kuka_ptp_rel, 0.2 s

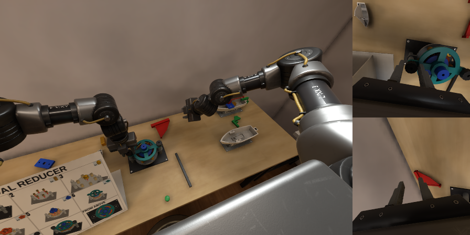R joints 91 45 -120 110 -29 -37 56, 601 -257 154, 62 16 -77, -78 16 -60, 37. L joints 87 9 -109 92 -71 -4 -11, 495 72 109, 0 -1 -100, -7 -100 1, 36. Torso joints 818. Base. Camera 124 -28 712, 62 -23 -75, -35 -94 0

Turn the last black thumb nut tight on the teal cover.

R: PTP_REL {A1 -0.37, A2 -0.05, A3 -0.07, A4 -0.20, A5 0.45, A6 -0.14, A7 -0.35}
L: PTP_REL {A1 -0.41, A2 0.11, A3 0.08, A4 -0.04, A5 -0.01, A6 -0.41, A7 23.25}
SET_torso({t1 2.8})
